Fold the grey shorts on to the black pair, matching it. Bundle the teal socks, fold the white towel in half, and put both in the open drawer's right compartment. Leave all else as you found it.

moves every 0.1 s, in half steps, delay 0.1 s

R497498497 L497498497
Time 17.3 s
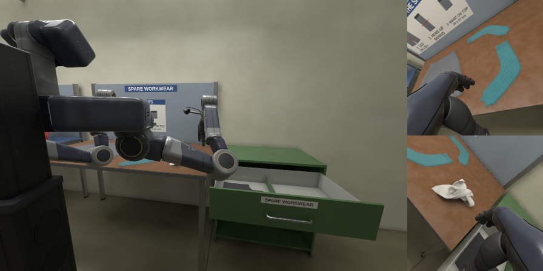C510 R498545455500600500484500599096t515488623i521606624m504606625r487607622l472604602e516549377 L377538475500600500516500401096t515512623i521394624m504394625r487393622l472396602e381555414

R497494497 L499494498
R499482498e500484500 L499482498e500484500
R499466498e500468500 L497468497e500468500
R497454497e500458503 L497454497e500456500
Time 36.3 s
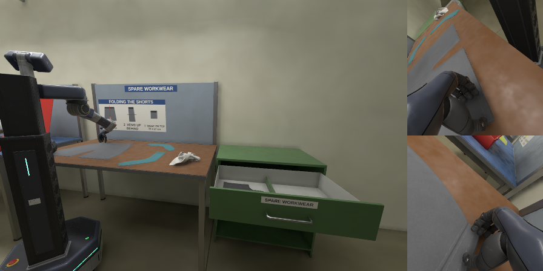C510 R223595656499600500401499517039t515518624i521572626m504573625r488574622l472576610e288541588 L175595552501600500401501517040t515480624i521425625m504426625r488426622l472425609e123541489

R500506497t500505500i500493500m500495500r500495500l500496500 Lt500496500i500504500m500505500r500505500l500505500
Rm500495500r500495500l500496500 Lt500496500i500504500r500505500l500505500
Rt500505500i500495500m500495500r500495500l500495500 Lt500496500i500504500m500504500r500505500l500505500
Rt500506500i500493500m500495500r500495500l500495500 Lt500495500m500504500r500505500l500505500
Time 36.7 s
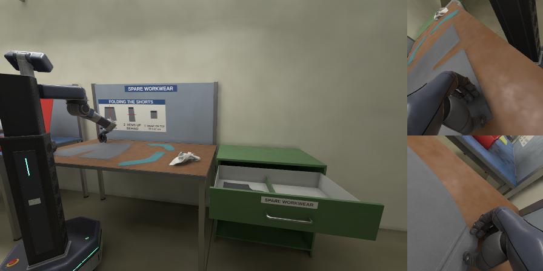C510 R223595656500600500401499517032t515520625i521566626m504567625r488568622l472571610e287541588 L175595552501600500402501517032t514477625i521429625m504430625r488432622l472430609e123541489

Ri500493500m500495500r500495500l500495500 Lt501495500i500504500m500504500r500505500l500505500
Rt499507499i500493499m500495500r500495500l500494500 Lt501495500m500505501r500505500l500505500
R500506497t499507499i500492499m500495500r500495500l500494500 Lt501495499i500503500m500505500r500505500l500506500
Ri500493499m500495500r500494500l500494500 L496508498t500495500i500503501m500505500r500505500l500506500
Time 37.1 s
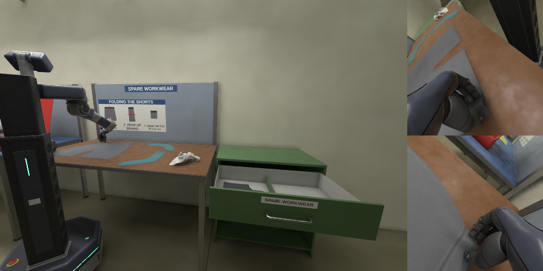C510 R223595656500600500401500517020t515524624i521559626m504560625r488562622l472564610e287541588 L175595552501600500402501517023t515472624i521433625m504434625r488439622l472437609e123541489

R502504499t500506500i500494500m500495500r500494500l501494500 L496506498t500495500i500503501m500505500r500505500l501506500
Rt500505500i500494500m500495500r500494500l501494500 L496506498i500504500m500505500r500505500l501506500
R502506499t500506500i500494499m500496500r500494500l500494500 Lt500495500i500506500m500506500r500506500l500506500
Rt500507499i500493498m500495500r500494500l500494500 Lt500495500i500506500m500506500r500506500l500506500
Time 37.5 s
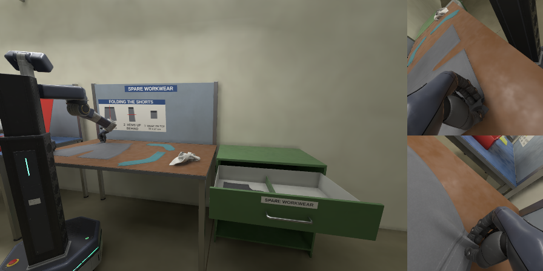C510 R223595656499600500401499517012t516528625i521554626m504555625r488555622l473557610e287541588 L175595552501600500402501517016t515468625i521436626m504438626r488444622l473444609e123541489

Rt499507499i500494498m500495500r500494500l500494500 Lt501494500i500506500m500506500r500506499l500506500
Rt499505500m500495500r500495500l500494499 Lt501494500i500507500m500506500r500506499
Rt499502500m500495500 Lt501493499i500507499m500506499r500505500
Rt500514497i498494498m500497499 L496506498t501492499i500507499m500506499
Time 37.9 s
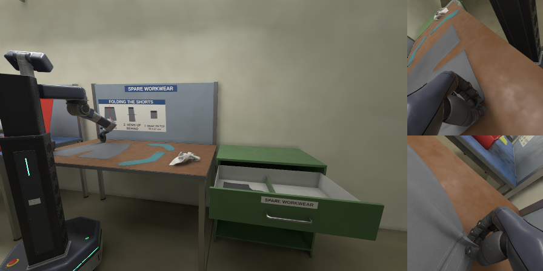C510 R223594656499600500401499517005t516530625i522551625m504550626r487548622l472550609e287541588 L175595552501600500402501517006t514464625i521442626m504444626r487450622l472450610e123541489

Rt502528490i497486494m500494496 Li500507499m500506499
R502506499t504540481i497479490m501490494 Lt501496499i500502500m500506500
Rt505539480i499477489 Lt502485495i500507497m501504498r500501499
Rt505538481 L496508498t504469488i499515494m501508496
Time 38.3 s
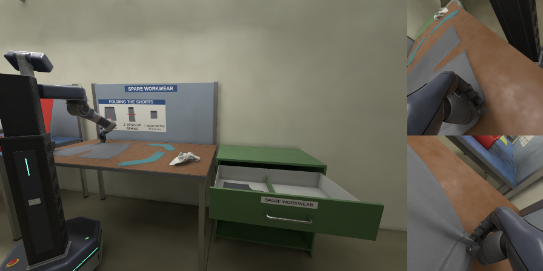C510 R223595656499600500401499517002t515534624i519551626m505549625r488547622l472549609e287541588 L175594552501600500402501517003t514464626i521445626m504447627r487452622l472451609e123541489

Rm499489494 Lt506458479i499521490m501511494
Rt504539481m498488494 Lt506458478i498522490m501512494
hold
L497506497
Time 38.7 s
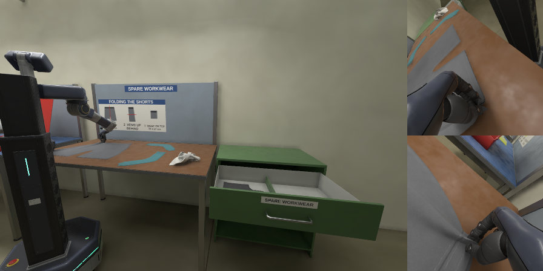C510 R223594656499600500401499517001t517534625i522551626m508550626r488547622l472549609e288541588 L175594552501600501401501517000t514461625i522445626m505446626r487452622l472451609e123541489

Lm500513493
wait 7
L497508497
R500504497
L497506497
R500506497
hold
hold
hold
hold
hold
R502500496 L499496496
R503492495 L502484496
R506482495500500497500 L506468495
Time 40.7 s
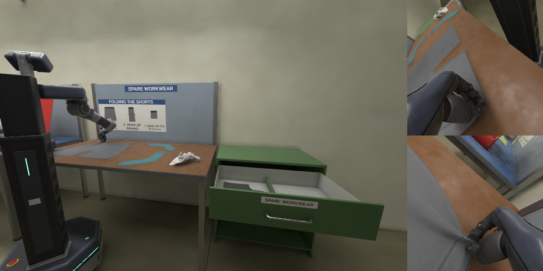C510 R223594656499600500401499517001t517534625i522551626m508550626r488547622l472549609e288541588 L175594552500600500402500517000t514461625i523445626m505446626r487452622l472451609e123541489

R506474495 L511456494498500501500
R507472497 L512452496
R507476497 L513454494
R506480498 L515456496e492478512
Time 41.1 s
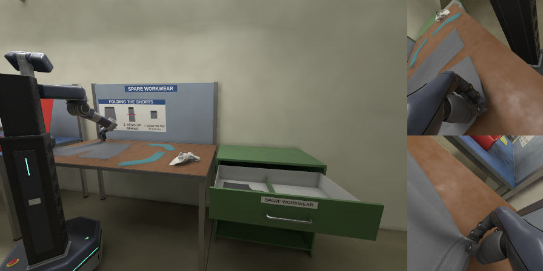C510 R224589655500600500401500517001t517534625i522551626m508550626r488547622l472549609e290540588 L177584552500600499401500517000t515460625i523445626m505446626r487452622l472451609e122538491

R503482497 L517456496
R505482496 L519456495
R506482498 L521456494
R506484498 L521456494
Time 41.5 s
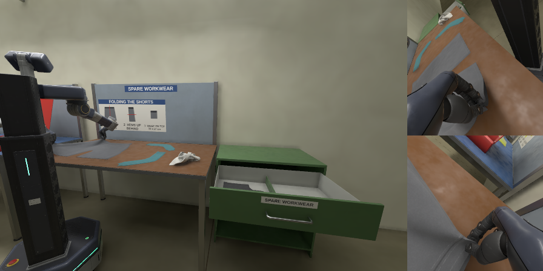C510 R225586655501600500401500517001t517534625i522551626m508550626r488547622l472549609e292539589 L181575551500600499402500517000t515460625i523445626m505446626r487452622l472451609e121534493

R505486496 L522456495
R505486496 L523458494e498478517
R506486498 L525462493
R507486497 L526464494
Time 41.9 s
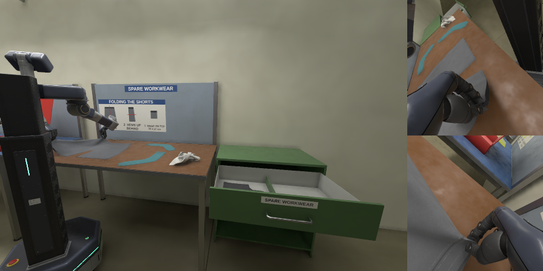C510 R226583655500600500401500517001t517534625i522551626m508550626r488547622l472549609e293538589 L186565550500600499402500517000t515460625i523445626m505446626r487452622l472451609e120529497

R507486497 L526464494
R507486497 L528464493
R507486497 L529466492
R509486495 L532468492
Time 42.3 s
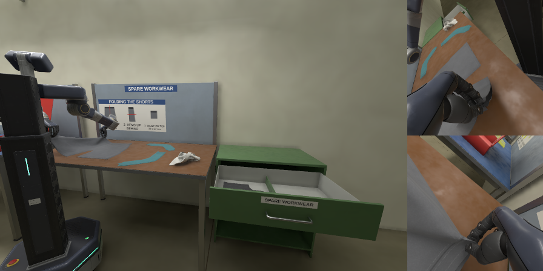C510 R228580655500600500401500517001t517534625i522551626m508550626r488547622l472549609e294537588 L192558549500600499402500517000t515460625i523445626m505446626r487452622l472451609e121526501

R509486495 L532468492e505480525
R510486497 L534470491e503476523
R510486497 L536470491
R510486497 L539472491
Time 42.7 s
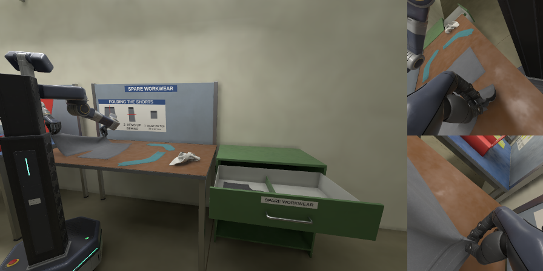C510 R230578654500600500401500517001t517534625i522551626m508550626r488547622l472549609e296537588 L199552548499600499402500517000t515460625i523445626m505446626r487452622l472451609e122523505

R511488494 L539474491
R512488496 L541474490
R512488496 L541476490
R509490495 L532482492
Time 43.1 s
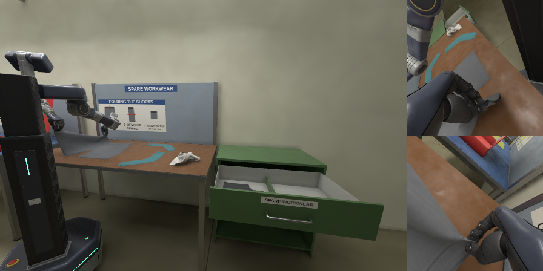C510 R233575654500600500401500517001t517534625i522551626m508550626r488547622l472549609e298537588 L209545546499600499402500517000t515460625i523445626m505446626r487452622l472451609e126518514

R505494496 L521488494
R502496496 L511492494
R500496497
hold
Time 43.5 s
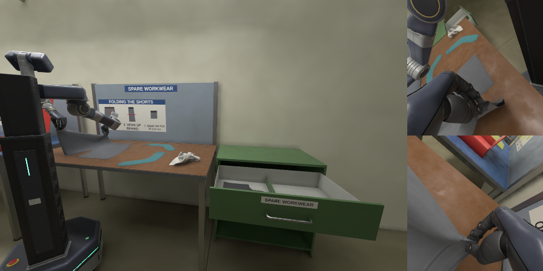C510 R234574654500600500401500517001t517534625i522551626m508550626r488547622l472549609e299537588 L213543546499600499402500517000t515460625i523445626m505446626r487452622l472451609e127517516

hold
hold
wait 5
B498497500
B490489500
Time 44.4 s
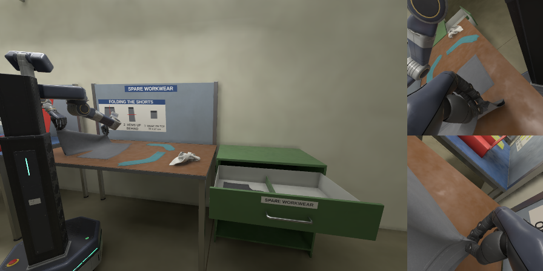C510 R234574654500600500401500517001t517534625i522551626m508550626r488547622l472549609e299537588 L213543546500600499402500517000t515460625i523445626m505446626r487452622l472451609e127517516

B480479500
B472469500
B466461499
B462457499
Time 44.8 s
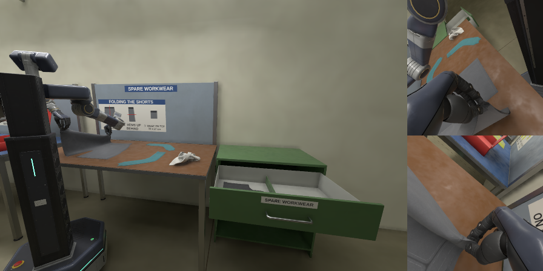C510 R247574651501600500401501517001t517534625i522551626m508550626r488547622l472549609e310537585 L226543542500600499401500517000t515460625i523445626m505446626r487452622l472451609e138517513

B462458499
B466463500
B473470500
B482479500
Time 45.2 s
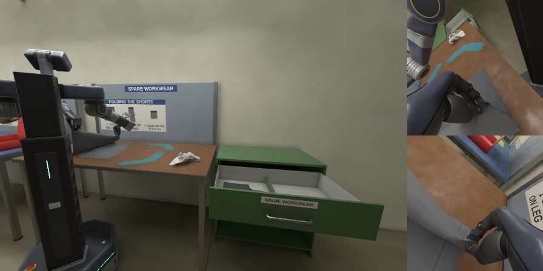C510 R272574646500600500402500517001t517534625i522551626m508550626r488547622l472549609e334537580 L252543538499600499402499518000t515460625i523445626m505446626r487452622l472451609e162517509

B491490500
R494500499499500498500
hold
hold
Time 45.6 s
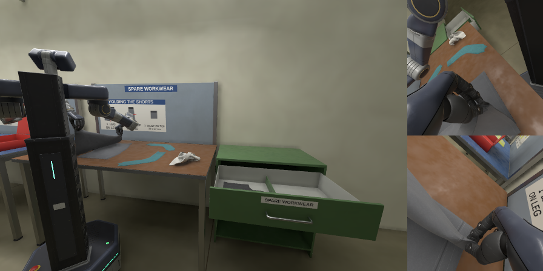C510 R276574645501600500402501517001t517534625i522551626m508550626r488547622l472549609e341536579 L255543537500600499402500517000t515460625i523445626m505446626r487452622l472451609e169518507

hold
hold
hold
hold
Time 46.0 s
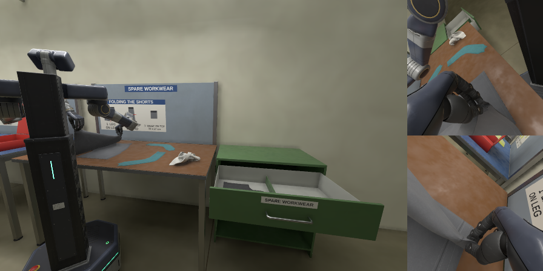C510 R277574645500600500402500517001t517534625i522551626m508550626r488547622l472549609e341536579 L256543537500600499402500518000t515460625i523445626m505446626r487452622l472451609e170517507

hold
hold
hold
hold
hold
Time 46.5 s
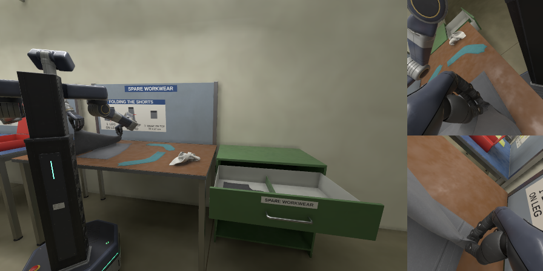C510 R277574645501600500402501517001t517534625i522551626m508550626r488547622l472549609e341536579 L256543537500600499402500517000t515460625i523445626m505446626r487452622l472451609e170517507

hold
hold
R502498496501500502500 L512502496501500502500
R506500498501500504500 L525506493
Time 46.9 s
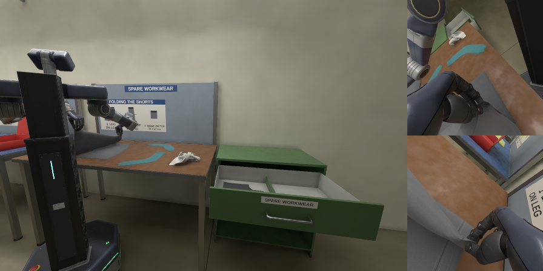C510 R277574645500600500402500517001t517534625i522551626m508550626r488547622l472549609e342537579 L257543537499600499402499517000t515460625i523445626m505446626r487452622l472451609e170517508

R510502497501500507500 L536512491501500504500
R513502497501500507500 L544516490502500506500
R512502498502500509500 L546518491502500506500
R510504497502500509500 L546518491502500506500
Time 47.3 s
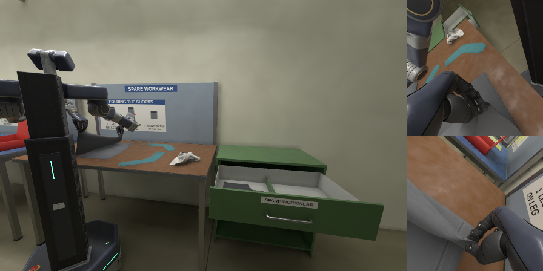C510 R279575645494600501402494517001t517534625i522551626m508550626r488547622l472549609e343539577 L266547535495600500402495518000t515461625i523445626m505446626r487452622l472451609e175516514

R512506496502500506500 L544520490502500506500e531488532
R513506497502500506500 L542522492502500506500
R513504497502500509500 L539524491501500504500
R513504497502500509500 L539524491501500504500
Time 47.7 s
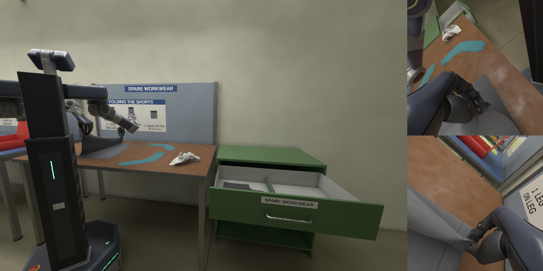C510 R282577645488599502402488517001t517534625i522551626m508550626r488547622l472549609e345542574 L275552534490600501402490518000t515461625i523445626m505446626r487452622l472451609e183515521

R512506496502500509500 L538524493502498506500
R512506496502500509500 L536526491502498506500
R513506497502500509500 L536528491502500506500
R513508494502500509500 L534530491502500506500
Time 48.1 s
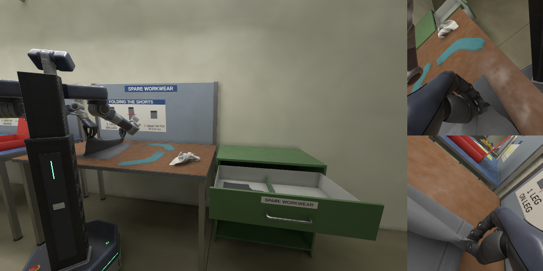C510 R284578645482598503403482517001t517534625i522551626m508550626r488547622l472549609e347545572 L282557533486599502402486517000t515461625i523446626m505446626r487452622l472451609e189515525

R513508494502500512500 L532532492502500506500e534496519
R515508496502500512500 L532534492502500506500
R515510496502500512500 L531536493502500506500
R515510496503500510500 L529538492501500507500
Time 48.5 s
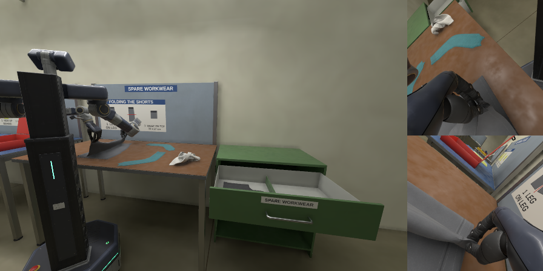C510 R287580644474597504405474517001t517534624i522551626m509550627r488547622l472549609e348548569 L290565532481598503403481517000t515461625i523446626m505446626r487452622l472451609e197514530

R513512494503500510500i497476488 L528538493501500507500
R515512496502500512500 L528540493502500506500
R515512496502500512500 L528540493503500507500
R513512494502500512500 L526540494502500509500
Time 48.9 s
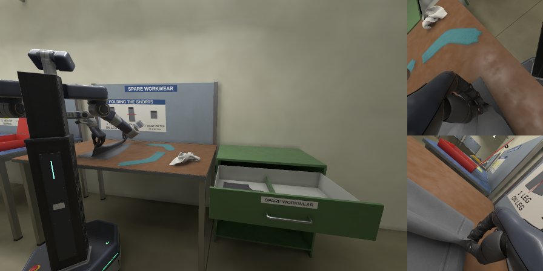C510 R290584644465593506408464516001t517535624i521551626m509550627r488547622l472549609e348552565 L297575531475597504405474516000t515461625i523446626m505446626r487453622l472451609e208518533

R515514496502500512500 L526540494502500509500e542502510
R513516497503500513500 L526540494502500509500
R513518497503500513500 L525540495503500510500
R513518497503500513500 L523540497503500510500
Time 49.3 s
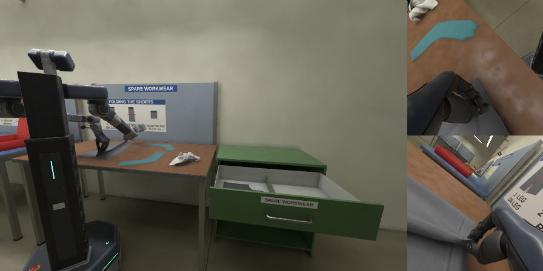C510 R293587643457590508411456516001t517535624i521551626m509551627r488547622l472549609e348554563 L302583530468595505407468516000t515461625i523446626m505446626r487453622l472451609e216518535

R509514495502500509500 L517532496502500509500
R505510496501500507500 L510520497501500504500
L504510499
L500502497
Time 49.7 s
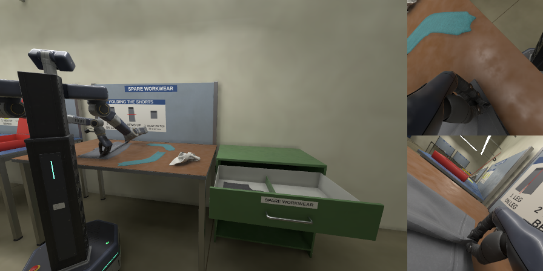C510 R294590643450586509415450515001t517535624i521551626m509551627r488547622l472549609e347555562 L305589530463593506408463516000t515461625i523446626m505446626r487453622l472451609e224521535

hold
R500498497
Rt503537482i497477489l500501500 Lt506460478m500512494
Rt501526489i498486494m496495496r499506500l499506501 Lt504472486i497512494m500505496r500494501l499494501
Rt499504498i500505499m496508499r499516501l499517502 Lt501498497i498495499m500492499r500487501l498486501
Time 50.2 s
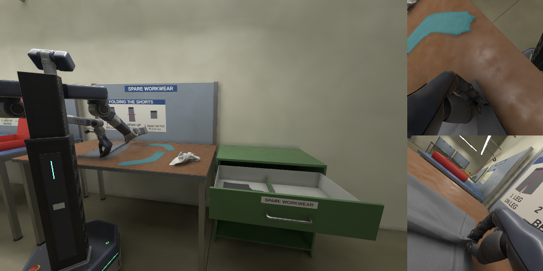C510 R294590643451587509415450515001t517535624i522552626m508551627r488548622l472549609e347555562 L305589530464593506408463516000t514461625i523446626m504446626r487452622l472451610e224521535

Rt498487500i500519499m498517499r499524500l500523501 Lt501517500i499484500m500482500r500477501l499480500
Rt499484500i502520499m498522500r500518500 Lt501521500i500483500m500483500r500483500l501485500
Rt499483501i501517499m499515499r501511499l501508499 Lt500520500i500485499r501492499l501491499
Rt500494500i500506500m499506499l501504499 Lt500508500i500495500m500497500r500495499l501493499
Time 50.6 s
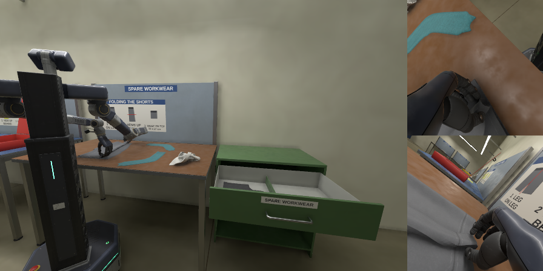C510 R294590643451587509415450515031t515524624i521570625m504570626r487571622l472572610e347555563 L305589530464593506408463516032t515476625i521430626m504428625r487431622l472431610e224521535

Rl501503499 Lt500501500
hold
Ri500499500 Li500501500
Rt500501500
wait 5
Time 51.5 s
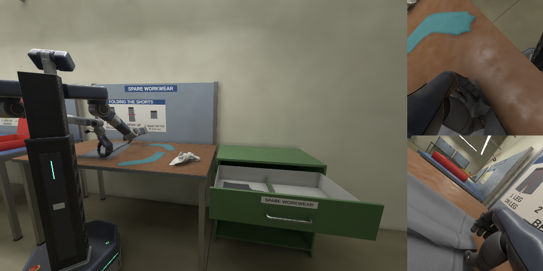C510 R294590643451587509415450515037t515521624i521573625m504573625r487573622l473575609e347555563 L305589530464593506408463516037t515479624i521427626m504427626r487427622l472425609e224521535

R499486498499500493500t500491500i500509500m500509500r500509500l500506500 L499490498499500496500t500508500i500492500m500492500r500492500l500492500
R497476497499500486500t500489500i500510500m500510500r500510500l500510500 L498478501500500490500t500510500i500490500m500490500r500489500l501492500
R497466493499500480500t500491500e518484506 L497468505499500486500
R496464488497500477500e521480506 L493464511498500481500l500496500
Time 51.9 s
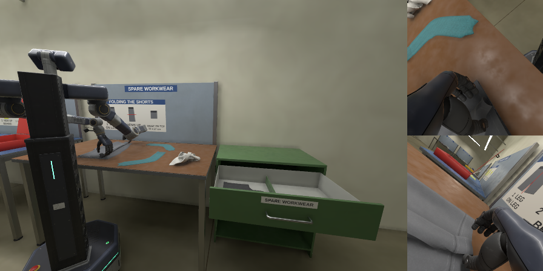C510 R294586643459591508410458516055t515512624i521582625m504582625r487582622l473584609e349553563 L305585531470595506406469516055t515488624i521418626m504418626r487418622l473417609e220521535

R494468487496500473500 L492472512496502480500
R493478485496500473500 L490482516495502478500
R490488482496498473500 L484492521495500478500
R488496476494498474500 L477498529497498477500e445524477
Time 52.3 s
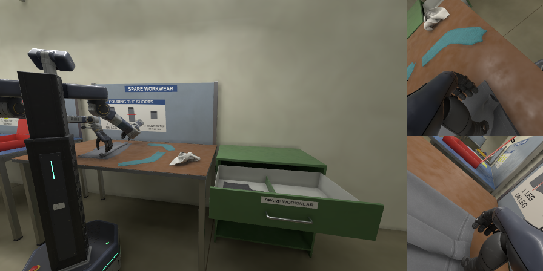C510 R294582641476597505404476517057t515511624i521582625m504583625r487583622l473585609e351550564 L304581534484599503403484518057t515489624i521417626m504417626r487416622l472415609e212523533

R486498467495500475500 L468500534495500475500
R485496463497500474500 L465500539495500475500
R486496460496500473500 L463502540497500477500
R486500460496500473500 L463504540497500477500
